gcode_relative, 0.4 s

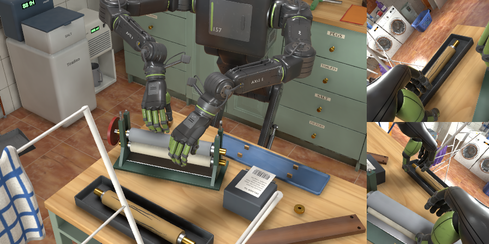R 574 -12 170, -5 25 -97, 97 25 2, 48, tips 15 15 124, 21 78 125, 4 78 125, -12 78 121, -28 80 109. L 685 104 171, 0 2 -100, -88 48 1, 39, tips 15 -20 125, 21 -73 126, 4 -74 125, -12 -74 122, -27 -77 109. Base. Camera 1578 539 1011, -72 -36 -59, -44 90 0

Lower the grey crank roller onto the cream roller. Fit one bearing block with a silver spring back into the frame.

T1 G91 G1 X-28.6 Y-15.5 Z1.0 A-4.7 B-1.4 C15.3 S33.5
T1 M100 (thumb) 0.0 5.9 -0.5
T1 M100 (index) 0.0 -3.4 0.0
T1 M100 (middle) 0.0 -1.9 0.0
T1 M100 (ring) 0.0 -1.4 0.0
T1 M100 (little) 0.0 -1.6 0.0
T2 G91 G1 X0.0 Y0.0 Z0.0 A0.0 B0.0 C0.0 S39.3
